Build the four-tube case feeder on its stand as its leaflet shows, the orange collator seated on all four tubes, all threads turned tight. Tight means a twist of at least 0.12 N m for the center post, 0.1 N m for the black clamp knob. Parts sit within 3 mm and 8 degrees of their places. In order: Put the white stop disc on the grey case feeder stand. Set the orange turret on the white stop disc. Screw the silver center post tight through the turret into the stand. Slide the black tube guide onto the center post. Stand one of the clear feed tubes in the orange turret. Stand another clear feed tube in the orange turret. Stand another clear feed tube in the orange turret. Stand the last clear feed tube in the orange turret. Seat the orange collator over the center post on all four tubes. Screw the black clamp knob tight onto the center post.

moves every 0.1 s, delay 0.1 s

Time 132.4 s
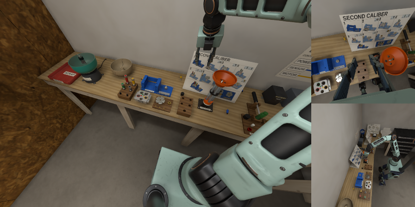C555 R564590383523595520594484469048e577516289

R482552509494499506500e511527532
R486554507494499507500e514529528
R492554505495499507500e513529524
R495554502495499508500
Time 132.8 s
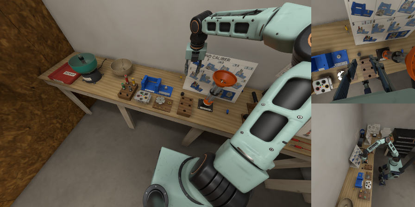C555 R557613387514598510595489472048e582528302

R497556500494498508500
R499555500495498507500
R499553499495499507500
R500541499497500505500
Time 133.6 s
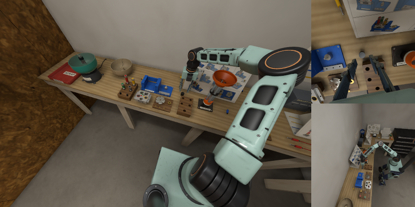C555 R556649387500600500597500475048e589547313

hold
R500508503
R500516506
R500521505
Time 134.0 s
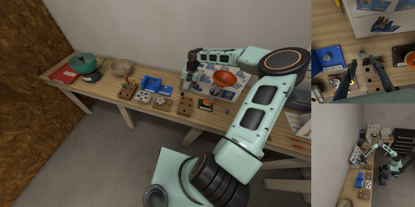C555 R556651388500600500597500474048e589549315

R500521502
R500517501
R500515500
R500508500500499500500
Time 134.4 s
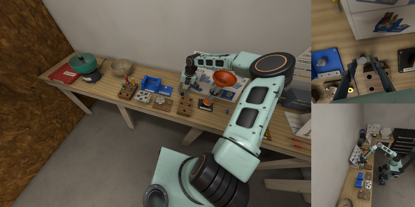C555 R556659389500600500597500474048e588554317

hold
hold
R500500500500500500468
hold
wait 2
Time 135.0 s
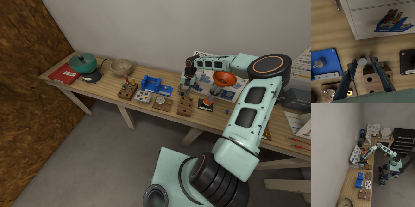C555 R556661389500600500597500475048e588554317

hold
hold
hold
hold
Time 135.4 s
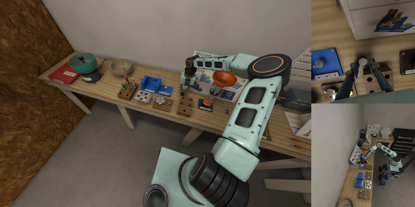C555 R556661389500600500597500475026e588554317

hold
hold
hold
hold
R500485500
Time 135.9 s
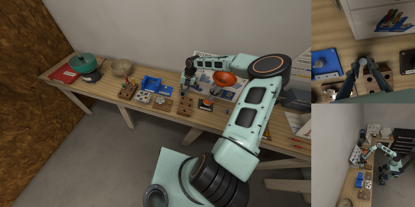C555 R556661389500600500597500475026e588554317

R500470500
R501456500
R501450500e499479488
R500447500
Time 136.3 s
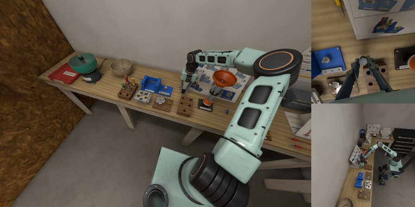C555 R556646389500600500597500475026e588545312

R500447500
R500445501
R501445501
R500446500
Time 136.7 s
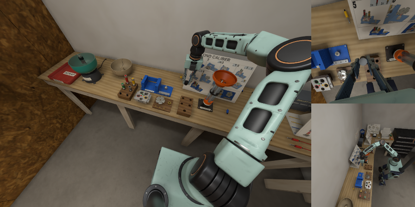C555 R556623389500600500597500475026e585536308

R500447500e492486494
R501446500e491488495
R504448499500501500500e491488495
R516459491500503500500
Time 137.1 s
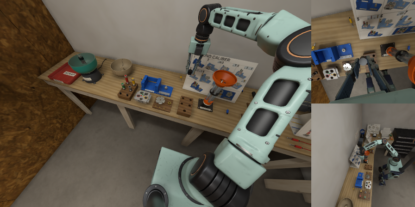C555 R557599389500600500597500475026e581530305

R531471482499505500500
R541481475499506500500
R544487473499506500500
R545489472499506500500
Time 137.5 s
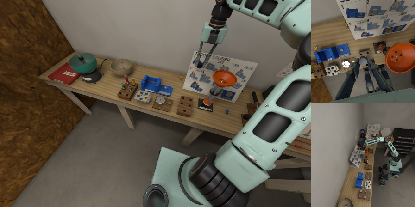C555 R570587381500600500595500468026e586523293

R546489472499507500500
R545489472499507500500e513494472
R542492474499506499500e512496475
R533507480499505499500
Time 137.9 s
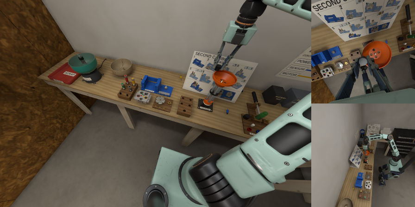C555 R587583370499600500592501460026e590521283

R522522487
R510527494
R503522498500501500500
R500512500
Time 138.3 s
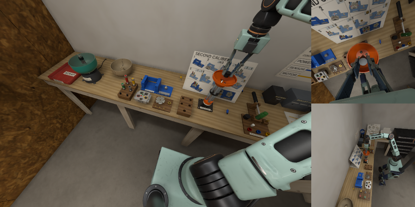C555 R598591363500600499590500456026e595521277

hold
hold
R500500500
R500501500
R499505500
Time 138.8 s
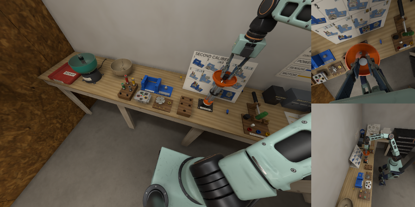C555 R598593363500600499589500455026e595522277

R497509499
R498510499
R500507500
R500504500
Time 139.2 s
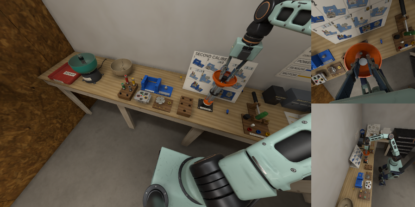C555 R597597363500600499589500455026e596522276

hold
hold
hold
R500502500
R500504500500503500500
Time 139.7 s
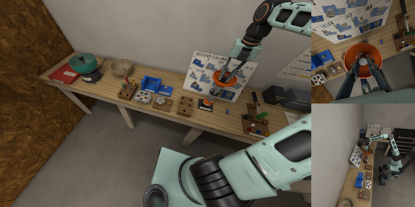C555 R597597363500600499589500455026e596522276

R500503500500523500500
R500502500499544500500
R500502500499553499500e485490503
R500502500499555499500
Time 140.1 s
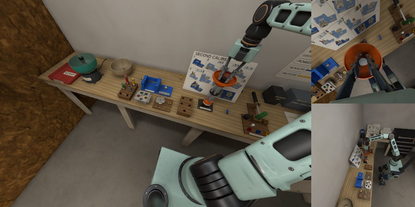C555 R597598363500600500562500421026e592519277

R500502500499555499500
R500502500499555499500
R500502500499555499500
R500502500499556499500e486494505
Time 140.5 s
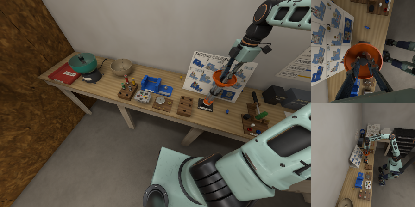C555 R597598364500600500484500401026e584514278

R500502500498555500500
R500502500498556500500
R500502499498555500500
R500502499499556500500
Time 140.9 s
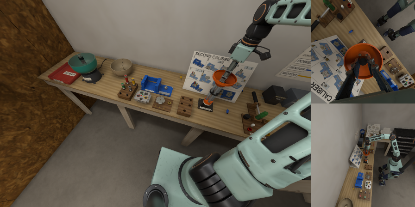C555 R597597364500600500423500436026e580512279

R500503499499555500500
R500503499499555500500e492498505
R500503499499556500500
R500503499499555500500
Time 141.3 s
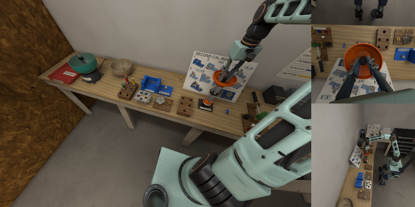C555 R597597364500600500403500524026e574510281

R500503499499556500500
R500503499499555500500
R499503499499556500500
R499503499499556500500e494500504
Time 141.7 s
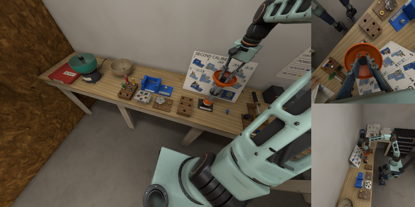C555 R597597364500600500452500588026e569509283

R499503499499556500500
R500503499499555500500
R500503500499556500500
R499503500499555500500
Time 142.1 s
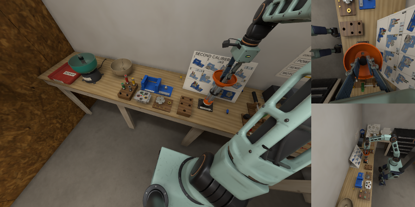C555 R597597363500600500532500595026e566508284

R499503500499555500500
R500503500499556500500
R500503500499556500500e495500504
R500503500499551499513
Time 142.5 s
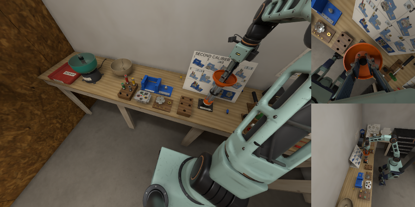C555 R597597364500600500592500540026e562508286

R500503500499532500500
R500502500499512500500
hold
hold
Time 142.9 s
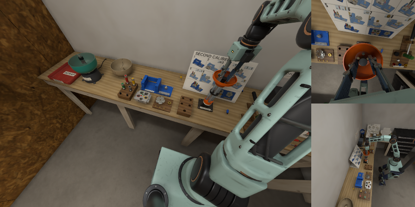C555 R597598363500600499600500501039e561508287

hold
R500500500500477500500
R499500500500454501500
R500500500500445501500
